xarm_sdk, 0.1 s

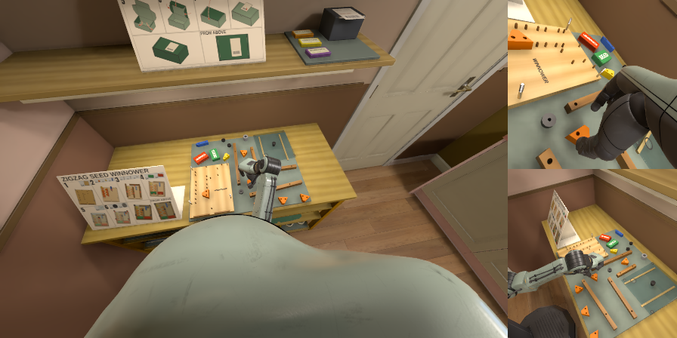R 529 -146 78, 0 1 -100, 93 37 0, 33, tips 19 20 149, 19 93 150, 8 52 89, -13 48 79. Base. Head -20 57. Camera 96 -25 855, 52 -19 -84, -34 -94 0
arm.set_servo_cartesian([528.6, -146.1, 78.3, -179.9, -0.6, 111.9])
arm.set_gripper_position(246)
arm.move_thumb(19.1, 20.2, 148.5)
arm.move_index(19.1, 93.0, 150.3)
arm.move_middle(8.4, 52.2, 89.4)
arm.move_ring(-13.4, 48.2, 79.4)
base.move(0.0, 0.0, 0.0)
head.move(-20.1, 56.7)

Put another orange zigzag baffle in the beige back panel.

arm.set_servo_cartesian([529.4, -158.2, 67.9, -180.2, 0.1, 109.0])
arm.set_gripper_position(247)
arm.move_thumb(19.2, 20.2, 148.5)
arm.move_index(19.1, 93.3, 150.1)
arm.move_middle(8.3, 52.2, 89.5)
arm.move_ring(-13.3, 48.3, 79.4)
